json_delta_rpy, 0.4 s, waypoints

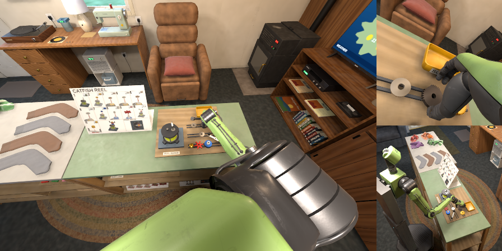R 492 -389 48, 0 0 -100, 75 -66 0, 58, tips 15 11 124, 23 84 125, 6 83 125, -10 40 66. Base. Head -31 56. Camera 111 -37 759, 48 -29 -83, -51 -86 0

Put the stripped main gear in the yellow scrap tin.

{"arm": {"position": {"x": -0.5, "y": -0.3, "z": -17.2}, "rotation": {"roll": 0.0, "pitch": 0.0, "yaw": 1.2}, "grip": 0.50, "thumb": {"thumb_x": 0.0, "thumb_y": 4.2, "thumb_z": 0.0}, "index": {"index_x": 0.0, "index_y": -5.5, "index_z": 0.0}, "middle": {"middle_x": 0.0, "middle_y": -5.5, "middle_z": 0.0}, "ring": {"ring_x": 0.0, "ring_y": -0.2, "ring_z": -0.3}}, "base": {"forward": -0.1, "left": 0.0, "turn_left": 0.0}, "head": {"pan": 0.1, "tilt": 0.0}}
